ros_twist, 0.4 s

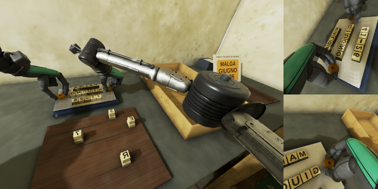R 722 11 41, 10 12 -99, 77 -63 0, 20, tips 14 27 124, 25 61 126, 5 63 125, -10 42 57, -22 41 52. L 681 205 43, -8 -12 -99, -85 53 0, 21, tips 15 -28 124, 24 -65 124, 6 -64 124, -10 -42 57, -22 -41 51. Base. Head -13 14. Camera 260 -20 329, 79 -22 -58, -21 -97 9

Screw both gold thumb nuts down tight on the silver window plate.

right_twist: {linear: {x: -0.002, y: -0.001, z: 0.000}, angular: {x: 0.00, y: 0.00, z: -0.02}}
right_gripper: {position: 0.006}
right_thumb: {thumb_x: 0.000, thumb_y: 0.000, thumb_z: 0.000}
right_index: {index_x: 0.000, index_y: 0.000, index_z: 0.000}
right_middle: {middle_x: 0.000, middle_y: 0.003, middle_z: 0.002}
right_ring: {ring_x: 0.000, ring_y: 0.000, ring_z: 0.000}
right_little: {little_x: -0.001, little_y: 0.003, little_z: -0.003}
left_twist: {linear: {x: 0.000, y: -0.002, z: -0.001}, angular: {x: -0.01, y: 0.01, z: -0.01}}
left_gripper: {position: 0.006}
left_thumb: {thumb_x: 0.000, thumb_y: 0.000, thumb_z: 0.000}
left_index: {index_x: 0.000, index_y: 0.000, index_z: 0.000}
left_middle: {middle_x: 0.000, middle_y: 0.000, middle_z: 0.000}
left_ring: {ring_x: -0.002, ring_y: -0.003, ring_z: -0.003}
left_little: {little_x: 0.000, little_y: 0.000, little_z: 0.000}
cmd_vel: {linear: {x: 0.000, y: 0.000}, angular: {z: 0.000}}
head: {pan: 0.00, tilt: 0.00}
